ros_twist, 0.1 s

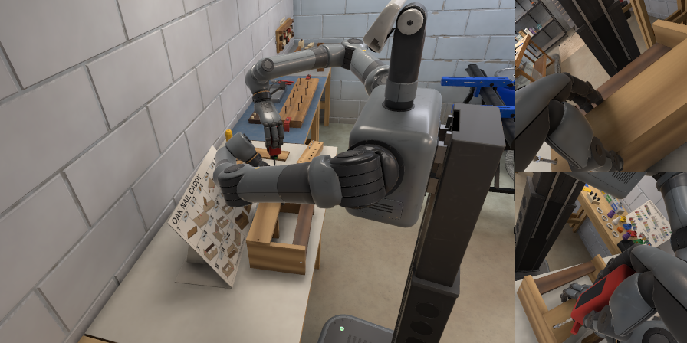R 434 -145 313, -1 4 -100, -68 74 4, 35, tips 18 20 124, 26 71 125, 6 71 125, -14 63 121. L 421 -62 128, -3 7 -100, 99 14 -2, 69, tips 17 -5 124, 28 -91 125, 6 -90 124, -16 -88 121. Base. Camera -7 775 892, 41 -72 -57, -89 -44 -8

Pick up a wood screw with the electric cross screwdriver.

right_twist: {linear: {x: 0.000, y: 0.000, z: 0.000}, angular: {x: 0.00, y: 0.00, z: 0.00}}
right_gripper: {position: 0.020}
right_thumb: {thumb_x: 0.000, thumb_y: 0.000, thumb_z: 0.000}
right_index: {index_x: 0.000, index_y: 0.000, index_z: 0.000}
right_middle: {middle_x: 0.000, middle_y: 0.000, middle_z: 0.000}
right_ring: {ring_x: 0.000, ring_y: 0.000, ring_z: 0.000}
left_twist: {linear: {x: 0.000, y: 0.000, z: 0.000}, angular: {x: 0.00, y: 0.00, z: 0.00}}
left_gripper: {position: 0.054}
left_thumb: {thumb_x: 0.000, thumb_y: 0.000, thumb_z: 0.000}
left_index: {index_x: 0.000, index_y: 0.000, index_z: 0.000}
left_middle: {middle_x: 0.000, middle_y: 0.000, middle_z: 0.000}
left_ring: {ring_x: 0.000, ring_y: 0.000, ring_z: 0.000}
cmd_vel: {linear: {x: 0.000, y: 0.000}, angular: {z: 0.00}}
